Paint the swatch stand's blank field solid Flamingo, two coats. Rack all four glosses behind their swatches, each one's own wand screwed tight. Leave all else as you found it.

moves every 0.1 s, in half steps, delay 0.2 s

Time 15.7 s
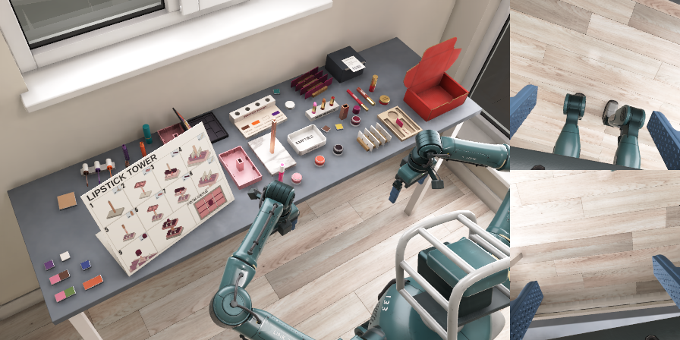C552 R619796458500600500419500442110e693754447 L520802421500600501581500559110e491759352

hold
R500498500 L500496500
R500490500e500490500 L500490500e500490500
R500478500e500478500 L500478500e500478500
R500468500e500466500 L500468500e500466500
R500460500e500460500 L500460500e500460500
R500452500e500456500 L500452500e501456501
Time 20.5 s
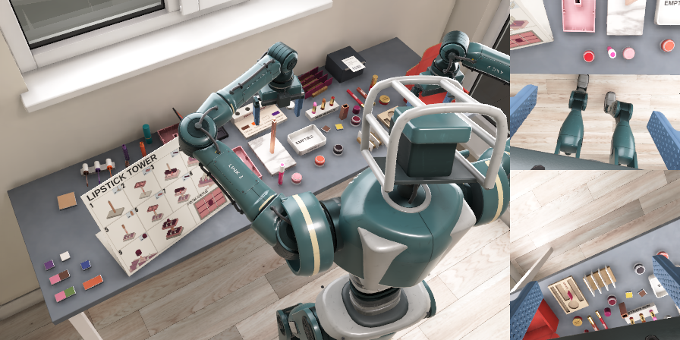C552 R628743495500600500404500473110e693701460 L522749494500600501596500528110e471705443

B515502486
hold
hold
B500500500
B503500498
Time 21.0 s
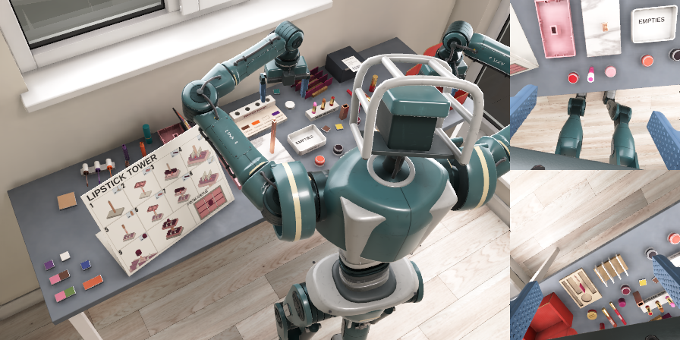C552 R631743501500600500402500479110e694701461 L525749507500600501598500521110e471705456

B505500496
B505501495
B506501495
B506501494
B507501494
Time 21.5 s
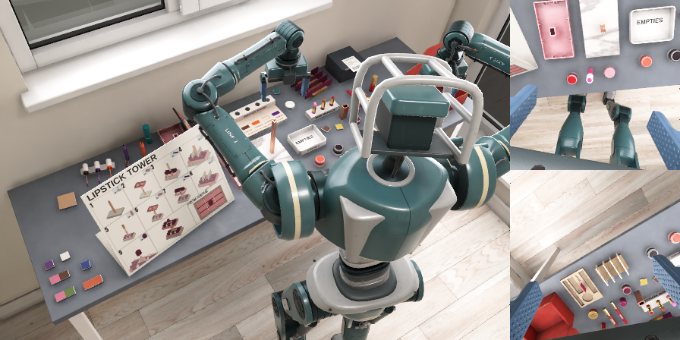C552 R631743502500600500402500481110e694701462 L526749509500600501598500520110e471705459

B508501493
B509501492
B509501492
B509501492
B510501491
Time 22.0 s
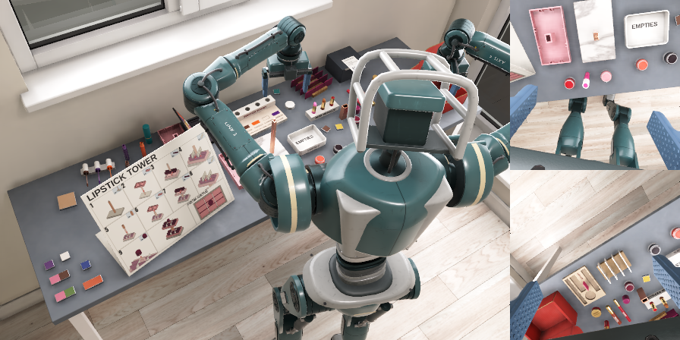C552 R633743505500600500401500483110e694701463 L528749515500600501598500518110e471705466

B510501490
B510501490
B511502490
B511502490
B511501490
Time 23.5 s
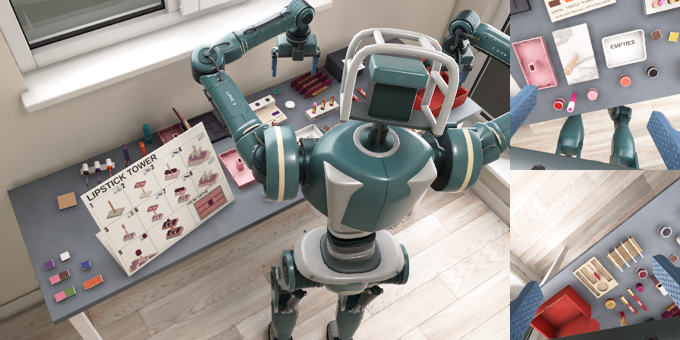C552 R639743514500600500400500493110e695701466 L535749535500600501600500507110e474705492

B506500495
B505500495
B505500495
B504501497
B503501498
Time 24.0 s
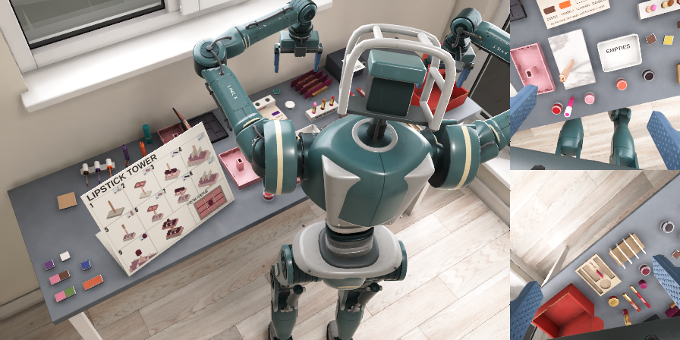C552 R640743516500600500400500496110e696701466 L537749539500600501600500505110e475705498

hold
hold
hold
hold
hold
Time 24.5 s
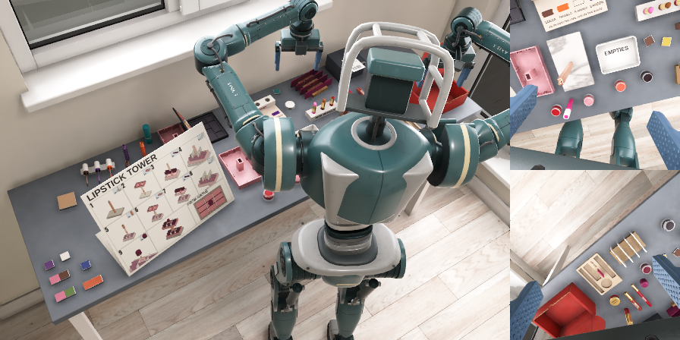C552 R640743517500600500400500496110e696701467 L537749540500600501600500505110e475705499

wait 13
R486512497497504503460
R469524495493506507460
R452538492487510513460
R435552490482516516460
R419564488479518519460
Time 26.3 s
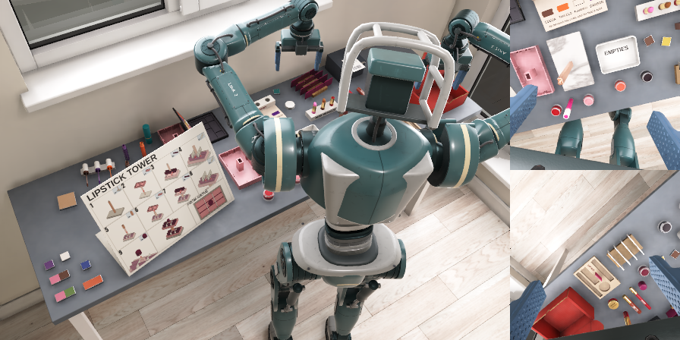C552 R636746516496600497400496499095e695701470 L537749540500600501600500505110e475705499

R409572487475520520460e472500551
R405574486473522522466e467504557
R404574484472522520500e461512563
R404574484472522520500e460524564
R405576486471522519500e456534566
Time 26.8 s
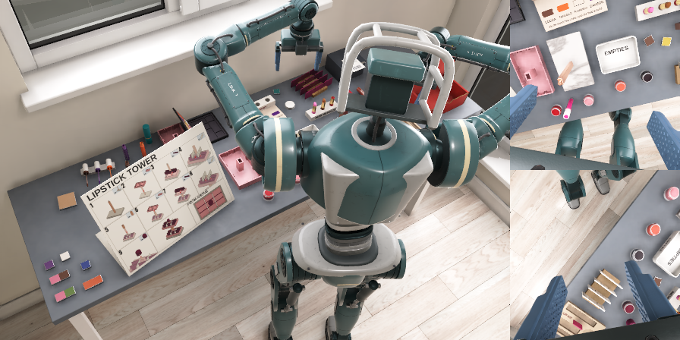C552 R613765512477595477404482520050e686702484 L537749540500600501600500505110e475705499

R404574487471520519500e453544566
R404572487469518517500e449554564
R404572487468518516500e443562562
R405572489468518516500
R405570489468518516500
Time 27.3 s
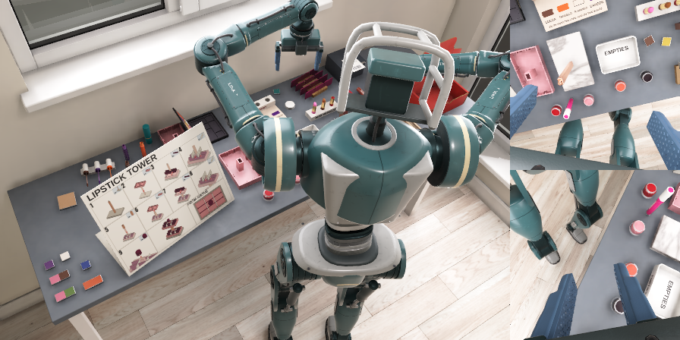C552 R588785508458580458413477543038e672714502 L537749540500600501600500505110e475706499

R405572489466518515500
R405572489465516513500
R407572490465514513500
R405572489465512513500e418604510
R408568491466512512500
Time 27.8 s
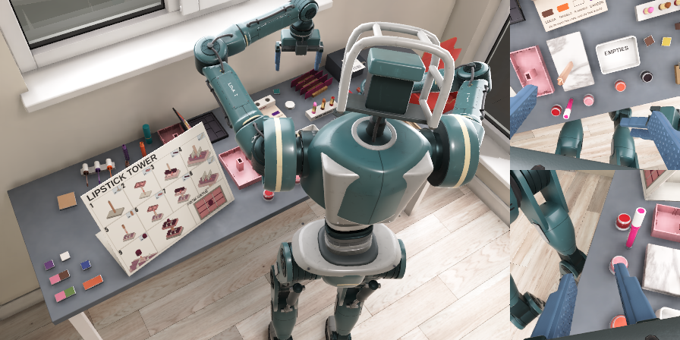C552 R560806504440555442424485563038e654740511 L537749540500600501600500505110e475705499

R415562493468510510500
R431554494472508509500
R449540495479506507500
R463528495485504504500
R480514497
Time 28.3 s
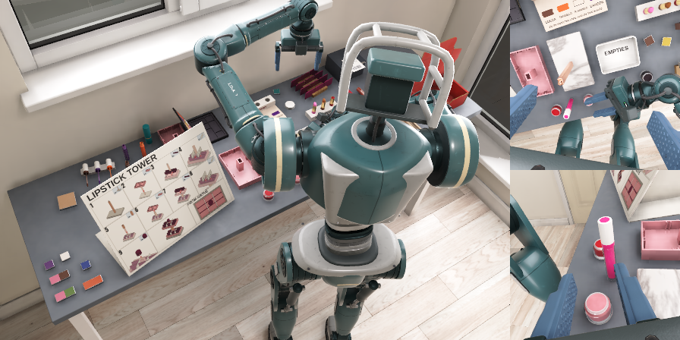C552 R541821501432534434430497571038e633763508 L537749540500600501600500505110e475705499

R494506500
R500500503
hold
R499500499
R491506494
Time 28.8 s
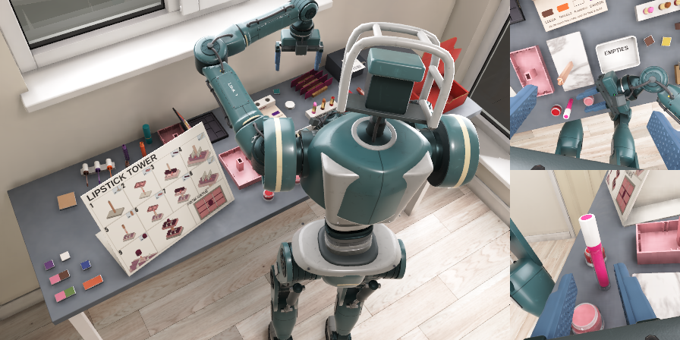C552 R537823501431530434431500572038e630766506 L537749540500600501600500505110e475706499

R481514488
R471518478
R466520472
R468516472
R474512478
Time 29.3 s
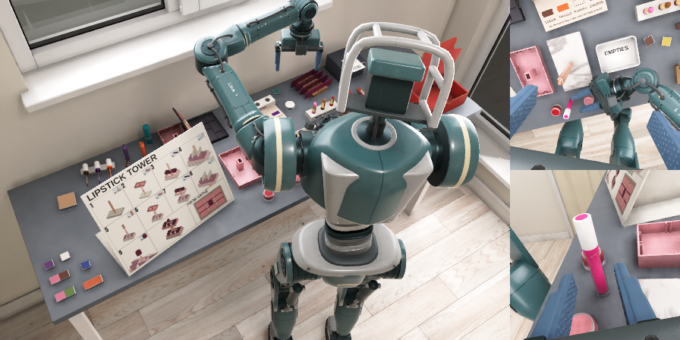C552 R531827496431530434431500572038e625769505 L537749540500600501600500505110e475706499

R481510482
R486508486
hold
R497500497
R500500500
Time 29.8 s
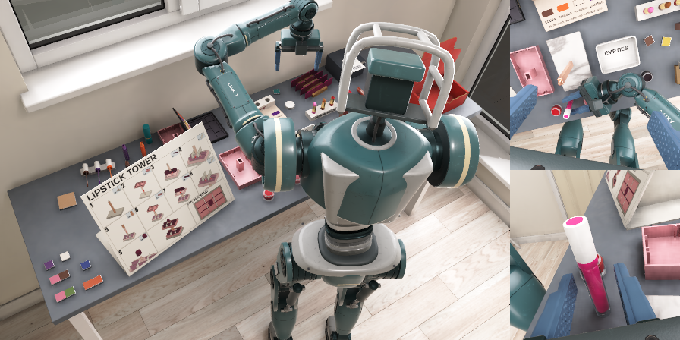C552 R527829492431530434431500572038e622771503 L537749540500600501600500505110e475706499

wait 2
L500500503501502499500
L502502507504504499500
L502502516510508498500
L505502524516514498500
L506502534521520498500
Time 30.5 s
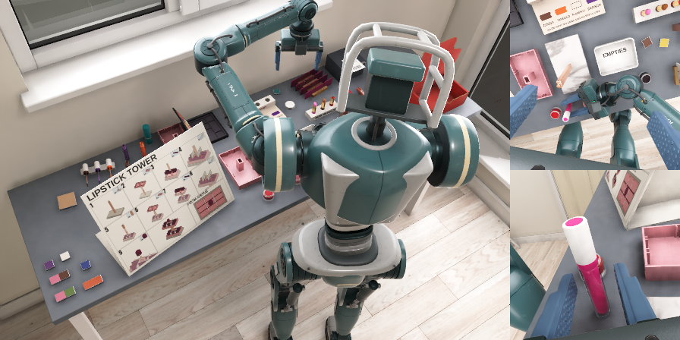C552 R527829492431530434431500572038e622771503 L538749542501600504600499501110e475706499

L508502541525526500500
L509498548531532500500
L511494555538538501500
L512488559541542504500
L518478562548548508500
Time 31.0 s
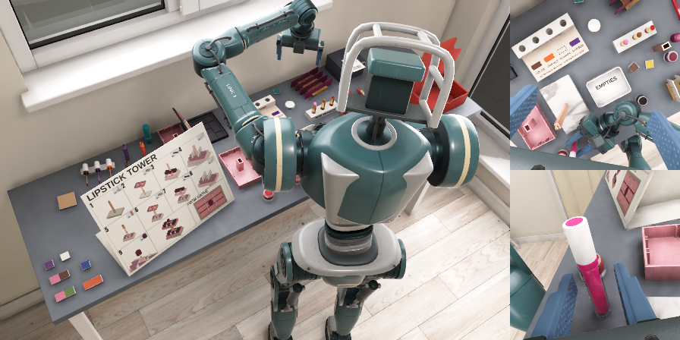C552 R527829492431530434431500572038e622771503 L540749553506595529597502475110e473708498

L522468566555554512500
L526458562558558518500
L531448558563562525500
L539438549570566532500
L544428538576568537500
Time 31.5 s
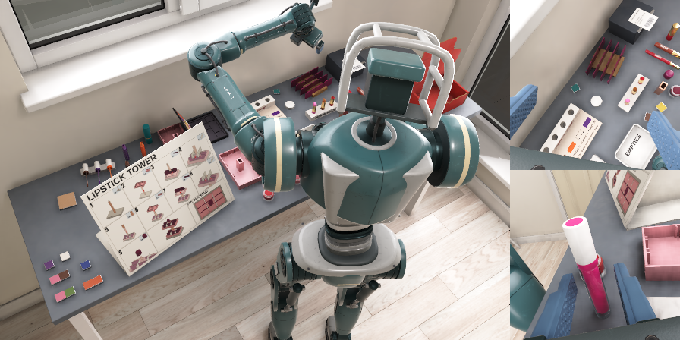C552 R527829492431530434431500572038e622771503 L546739570519572567571537440110e471709497

L548420522581568543500
L554416505588568550500e480514489
L558416486594566555500e481518490
L557420467597564558500e479516488
L556430448600560561500e480510486
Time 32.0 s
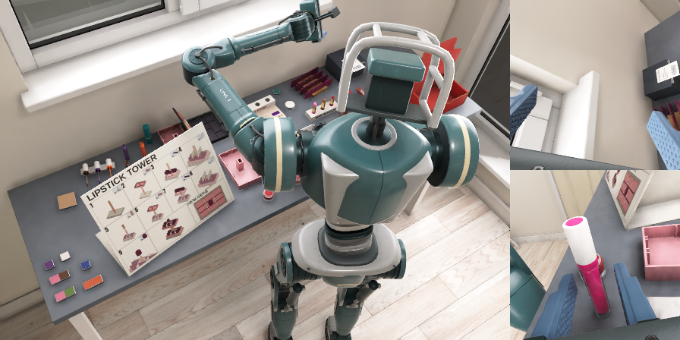C552 R527829492431530434431500572038e622771503 L561716573551520584499597477110e466711494

L553448431603556564500e479512485
L547472417604554565500
L538496409604554565500
L528524402603554566500
L516550401601554568500
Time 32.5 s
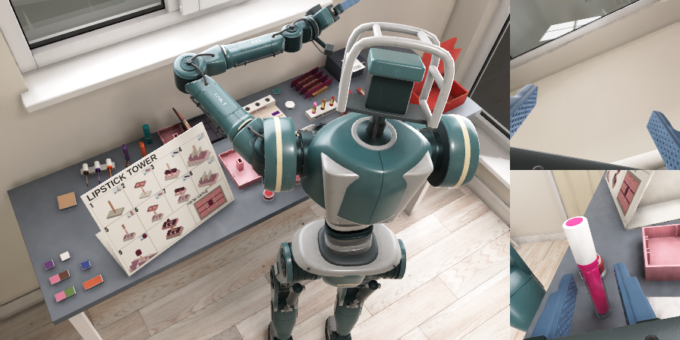C552 R527829492431530434431500572038e622771503 L574708552586495551459555573110e460714490

L500576405594554567500
L483598414591554567500
L466612423584554565500
L450622434576554565500
L433626446570554565500
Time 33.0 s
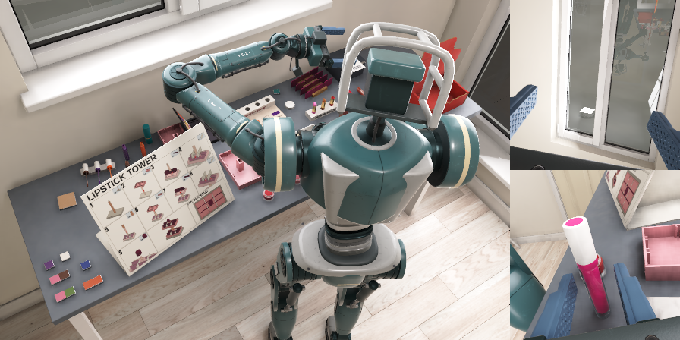C552 R527829492431530434431500572038e622771503 L571729531596523515493468595110e454717484

L419624457562554566500
L406618467553554563500e487508482
Re497494503 L398608476546552562500e484512482
L391596483539550560500e488508483
L388580489531546558500e490502485
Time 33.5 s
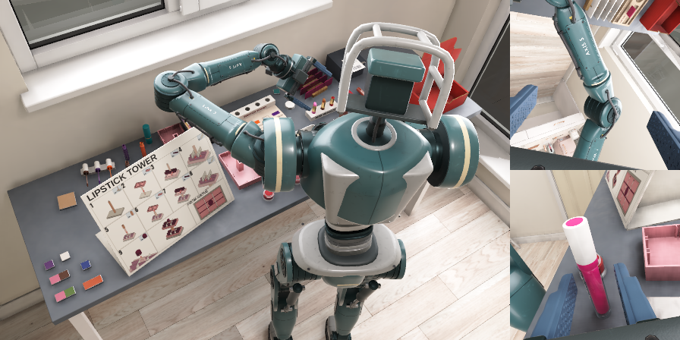C552 R527829492431530434431500572038e622770503 L549761520570572498562441552110e449719477

L391566495525542555500e491502486
L394552497519538549500e491504486
L404540499515532545500e493504487
L412530498511528541500e494500489
L425520500508524535500e494506492
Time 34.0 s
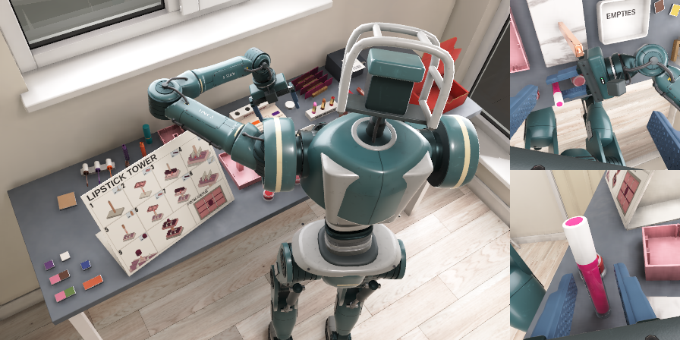C552 R527829492431530434431500572038e622770503 L520778518527596498596473512110e446720473

L436514500505518530500e496502493
L448510499503514523500e497502494
L463506501500510517500
L477504500500506511500
L489502500
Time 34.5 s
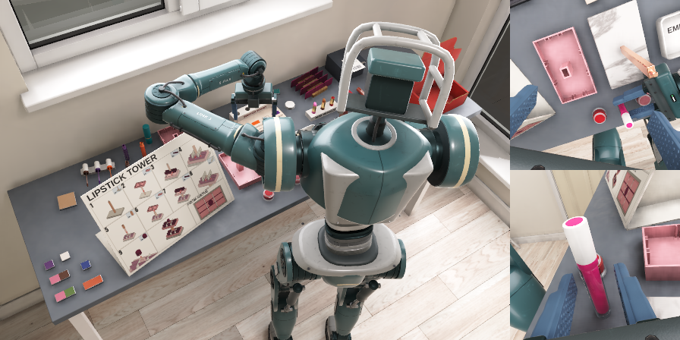C552 R527829492431530434431500572038e621770503 L504782518503600500600497495110e445721470

hold
L500500500500500500500
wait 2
R500500500500500500462 L500500500500500500460
L500500500500500500460
L500500500500500500460
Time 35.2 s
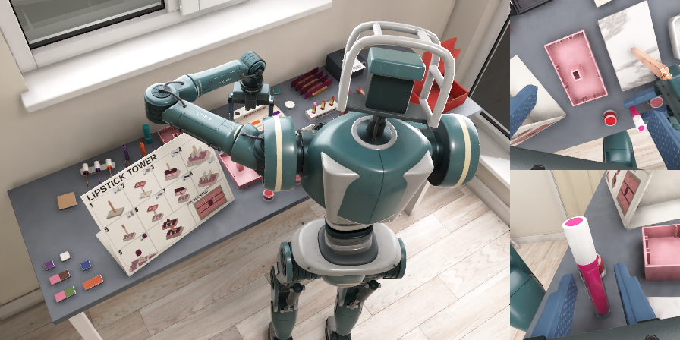C552 R527829492431530434431500572037e621770503 L502782518500600500600500494110e445721470

L500500500500500500460
L500500500500500500460
L500500500500500500460
L500500500500500500460
L500500500500500500467
